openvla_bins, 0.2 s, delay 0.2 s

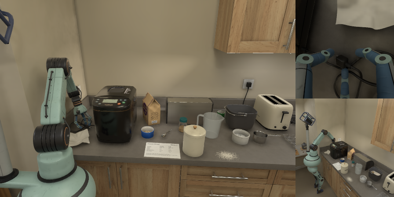R -454 191 1321, 28 95 16, -92 21 32, 54, tips 0 -35 147, 30 18 146, -31 19 147. Base. Camera 699, -1 -93 -37

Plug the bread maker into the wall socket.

130 127 130 117 109 121 80 128 134 126 122 124 126 134 123 126 128 128 128
